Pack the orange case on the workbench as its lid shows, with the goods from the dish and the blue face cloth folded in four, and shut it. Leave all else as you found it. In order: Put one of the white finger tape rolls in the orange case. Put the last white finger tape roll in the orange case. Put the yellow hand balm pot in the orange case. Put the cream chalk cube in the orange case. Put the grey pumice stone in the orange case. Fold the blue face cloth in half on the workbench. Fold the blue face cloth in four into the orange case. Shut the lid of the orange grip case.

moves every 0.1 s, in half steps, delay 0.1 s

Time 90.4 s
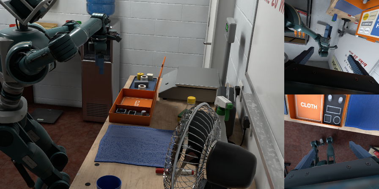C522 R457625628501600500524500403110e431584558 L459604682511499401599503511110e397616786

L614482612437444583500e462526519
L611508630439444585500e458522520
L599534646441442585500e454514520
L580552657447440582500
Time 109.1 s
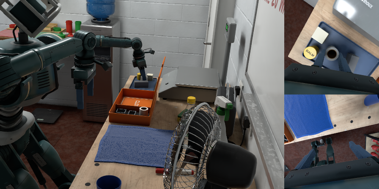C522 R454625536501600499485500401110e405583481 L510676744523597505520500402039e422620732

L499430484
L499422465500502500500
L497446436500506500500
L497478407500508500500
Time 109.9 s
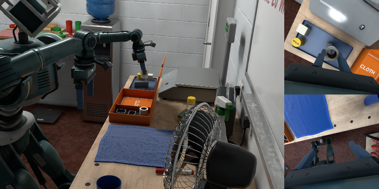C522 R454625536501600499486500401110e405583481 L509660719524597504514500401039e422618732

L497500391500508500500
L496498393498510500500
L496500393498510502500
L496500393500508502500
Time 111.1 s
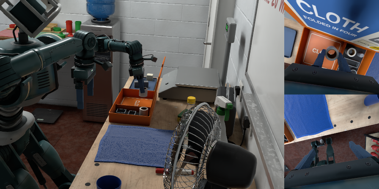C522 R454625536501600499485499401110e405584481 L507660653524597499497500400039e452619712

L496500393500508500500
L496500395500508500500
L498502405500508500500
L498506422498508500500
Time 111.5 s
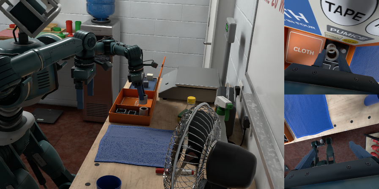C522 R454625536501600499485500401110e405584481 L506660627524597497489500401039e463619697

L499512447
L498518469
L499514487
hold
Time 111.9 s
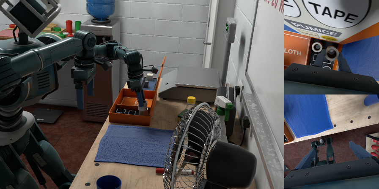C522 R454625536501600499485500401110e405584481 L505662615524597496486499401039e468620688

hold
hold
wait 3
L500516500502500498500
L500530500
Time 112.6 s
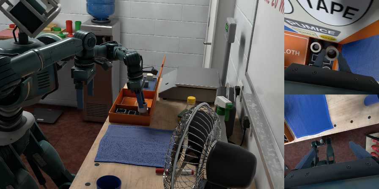C522 R454625536501600499485500401110e405584481 L505663615524597496486499401039e468621687

L500536500
L500532500e497510503
L500526500e500502500
L500522500e500504500
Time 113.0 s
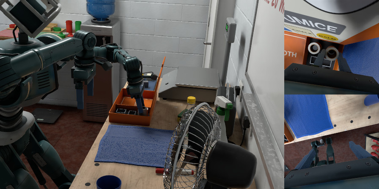C522 R454625536501600499485500401110e405583481 L505669615524597497486500401039e467623687

L500520500
L500518500
L500522500
L500520500
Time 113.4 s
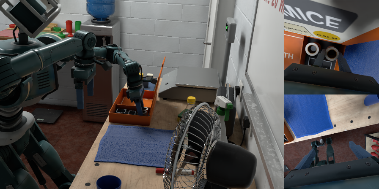C522 R454625536501600499485500401110e405584481 L505674615524597497486500401039e467625688

hold
hold
hold
L500500500500500502510
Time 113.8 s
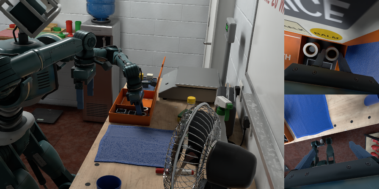C522 R454625536501600499485500401110e405584481 L505676615524597497486500401039e467626688

L500500500500500502505
L500500500500500500500
hold
L500496500
L500478500
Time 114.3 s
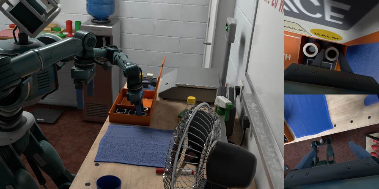C522 R454625536501600499485500401110e405584481 L505676615524597497486500401044e467626688

L499454504
L501440525
L499442553
L499462582500500502500
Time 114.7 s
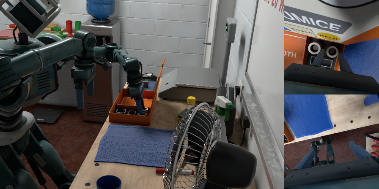C522 R454625536501600499485500401110e405584481 L505670615524597497486500401044e467623689

L499488602501500504508
L498500612501500504500e447494583
L498502612501500504500
L498500612501500504500
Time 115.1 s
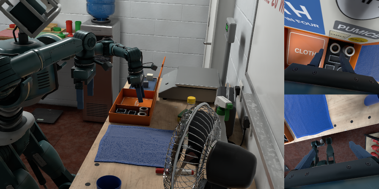C522 R454625536501600500486500401110e405584481 L505663637522597497486500401052e458621705

L498502612
L498500612502500502500
L498502612501500504500
L498502612
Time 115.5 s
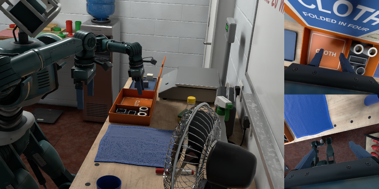C522 R454625536501600500485500401110e405584481 L505663661520598497486500401052e445620719

L498500612501500504500
L498500612
L499500610501500504500
L498500612
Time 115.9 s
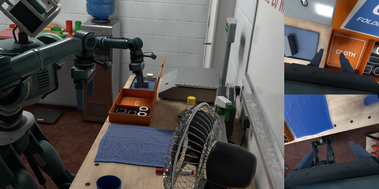C522 R454625536501600500485500401110e405584481 L504664685517598497485500401052e433619727

L498500612502500502500
L498502612502500502500
L498502612502500502500
L498504612502500502500
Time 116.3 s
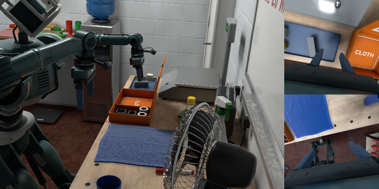C522 R454625536501600499485500401110e405583481 L504664709515599498485500401052e424618731

L498504612502500502500
L500506613
L500508613
L499508610e511496498
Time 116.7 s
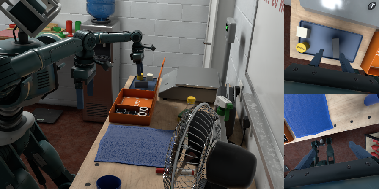C522 R454625536501600499485500401110e405583481 L504665732514599498485500401052e422618732

L500508606e520496494
L500506586e524498493
L501506562
L502502531
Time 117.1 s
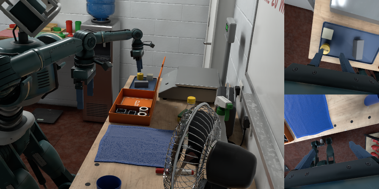C522 R454625536501600499485500401110e405583481 L504667754514599497485500401052e425618731

hold
hold
hold
L502500500
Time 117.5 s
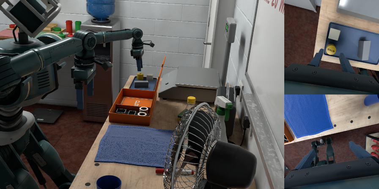C522 R454625536501600499485500401110e405583481 L504667758514599498485500401052e427618730

hold
hold
hold
L500514500
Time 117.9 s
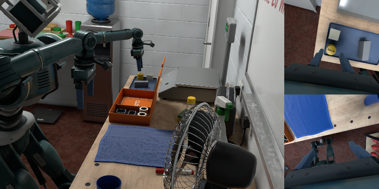C522 R454625536501600499485500401110e405583481 L504667758514599498485500401052e427618730

L500528502
L502534502
L502534500
L500530500
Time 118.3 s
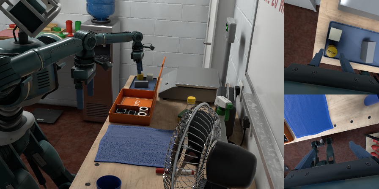C522 R454625536501600499485500401110e405583481 L504672759514599498485500401052e427619730

L498526502
L500516500
hold
hold
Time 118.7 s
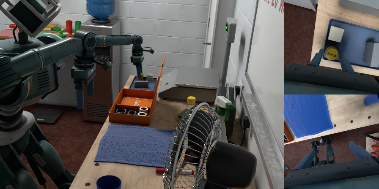C522 R454625536501600499485500401110e405583481 L504677759514599498485500401052e427620730

L500498500500500500480
hold
hold
hold
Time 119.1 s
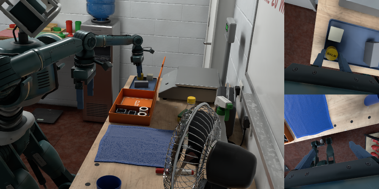C522 R454625536501600499485500401110e405583481 L504677759514599498485500401037e427620730

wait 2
L500496500500500500495
L500476500
L498452498
L497430483
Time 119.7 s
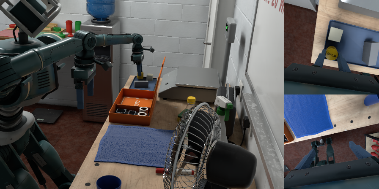C522 R454625536501600499485500401110e405583481 L504673759514599498485500401037e427620730

L493422464
L488446434500498498500
L483478408498498498500
L480498393497500497500
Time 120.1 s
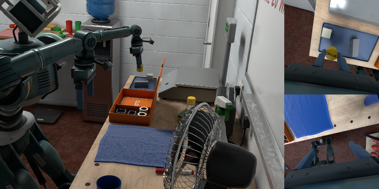C522 R454625536501600499485500401110e405583481 L502661748515599499486501401037e423617732

L480502391497500497500
L480502391498500498500
L480500391498500498500
L481500390497500495500
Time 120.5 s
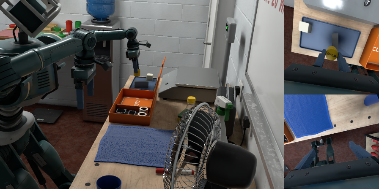C522 R454625536501600499485500401110e405583481 L498660726517599498486501401037e415616735

L481500390
L479500389498502498500
L480500391498502498500
L480500393498500498500
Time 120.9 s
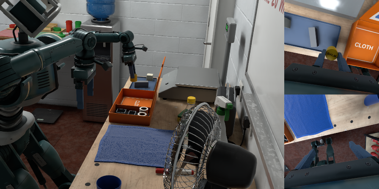C522 R454625536501600499485500401110e405583481 L494660702520598498486501401037e414616735

L480498393497500497500e533500491
Re500496500 L480498391499500496500e542498486
L482498392499500496500e553502483
L480500391498500498500e560506476
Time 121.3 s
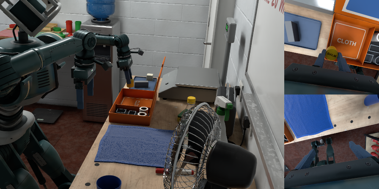C522 R454625536501600499485500401110e405583481 L489660680523597497486501401037e421617733

L480500393498500498500e566502471
L480498393499500496500e572504460
L480498393e578506453
L482498394498500498500e579504445
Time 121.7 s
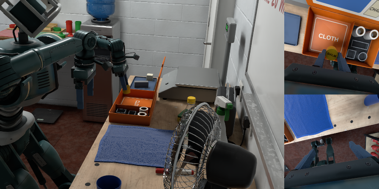C522 R454625536501600499485500401110e405583481 L485660657525597497486500401037e435618726

L480498391498500498500
L480498391499500496500
L481500396499500496500
L483502406498500498500
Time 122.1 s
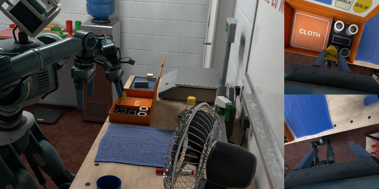C522 R454625536501600499485500401110e405583481 L481659634527596497486501401037e453619712

L486506421498500498500
L489514446
L495518468e515502477
L497512487498500500500
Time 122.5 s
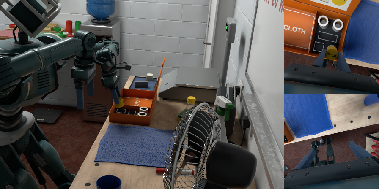C522 R454625536501600499485500401110e405583481 L478661619529596496486500401037e463620697

hold
hold
hold
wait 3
L502516502502500502500
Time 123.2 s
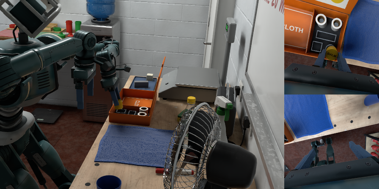C522 R454625536501600499485500401110e405584481 L478662618529596496486500401037e464620696

L503530503501500504500
L503536503501500504500
L500532502
L500530500
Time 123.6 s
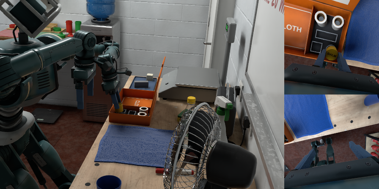C522 R454625536501600499485500401110e405584481 L478667619527596496486500401037e464622696

L498526500
L496518499
L494512501
L498512502500502508500
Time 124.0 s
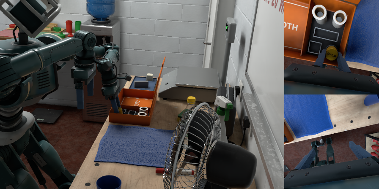C522 R454625536501600499485500401110e405584481 L478673619526596497486500401037e463625696

L502514500503502517500
L504516499504500521500
L504516499504500521500
L504510501501500515500
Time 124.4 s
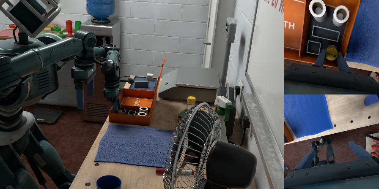C522 R454625536501600499485500401110e405584481 L478676619517598498486500401037e464626695

hold
hold
L502504500500500500510
L502504500500500500505
